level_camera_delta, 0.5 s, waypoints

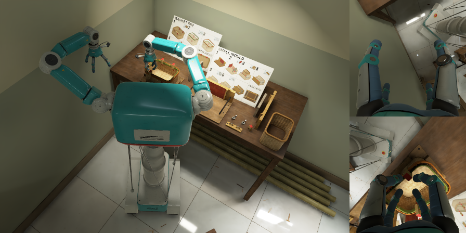R -95 1288 1384, 1 100 0, 54 0 84, 33, tips 0 -24 123, 24 0 123, 0 23 123, -24 0 123. L -410 1147 1248, 0 100 0, 98 0 -19, 126, tips 0 73 123, 73 0 123, 0 -73 123, -73 0 123. Base. Camera 1461, 5 80 60, 100 -6 0

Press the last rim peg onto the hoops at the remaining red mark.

R500500499500500500501t500499500i500500500m500500500r500500500 L500500500i500500500 B500502482
